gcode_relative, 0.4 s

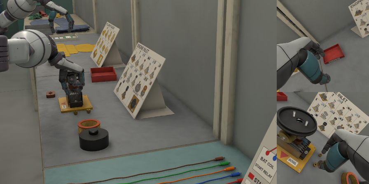R 576 -215 116, -1 2 -100, 99 10 -1, 15, tips 22 33 153, 23 83 155, 9 54 92. L 607 359 315, 0 0 -100, -100 0 0, 70, tips 21 -13 153, 34 -103 155, 9 -103 154. Base. Camera 382 -1827 628, 28 91 -31, 95 -31 -3

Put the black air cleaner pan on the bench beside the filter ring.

T1 G91 G1 X4.4 Y32.6 Z86.5 A0.0 B-0.5 C-41.2 S14.6
T2 G91 G1 X0.0 Y0.0 Z0.0 A0.0 B0.0 C0.0 S70.5
